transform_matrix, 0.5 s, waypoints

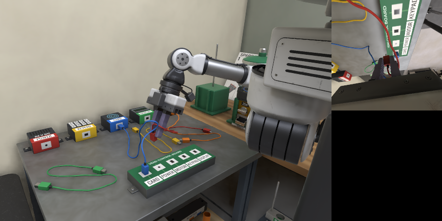R 576 32 974, -4 40 -92, -99 -10 0, 18. Base. Camera 74 409 1286, 72 -59 -36, -62 -78 3
matrix: 0.096 -0.995 -0.041 0.576 -0.910 -0.105 0.401 0.032 -0.403 -0.001 -0.915 0.974; gripper: 0.018
base: 0.000 0.000 0.000

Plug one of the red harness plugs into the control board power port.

matrix: 0.012 -1.000 -0.006 0.536 -0.858 -0.013 0.514 0.039 -0.514 -0.001 -0.858 0.928; gripper: 0.000
